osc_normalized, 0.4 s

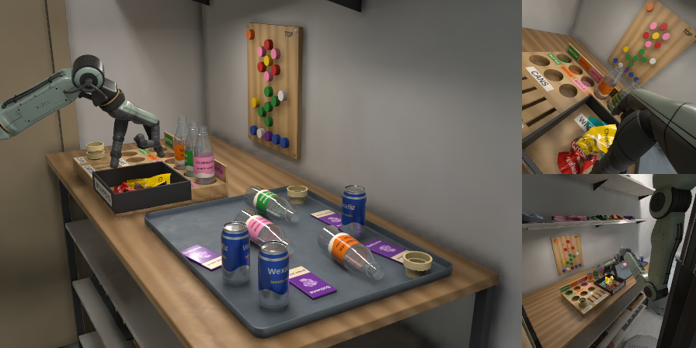R 345 -311 115, 0 0 -100, 90 -43 0, 82, tips 19 -13 147, 20 124 149, 8 52 90, -13 48 80. Base. Camera -825 -1163 523, 87 38 -31, 40 -92 0

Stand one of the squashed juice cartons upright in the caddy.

[-0.208, -0.221, -0.029, 0.029, 0.054, 0.000, -0.12, 0.001, 0.077, 0.006, 0.004, -0.077, 0.010, 0.000, 0.000, 0.000, 0.000, 0.000, 0.000, 0.000, 0.000, 0.000]
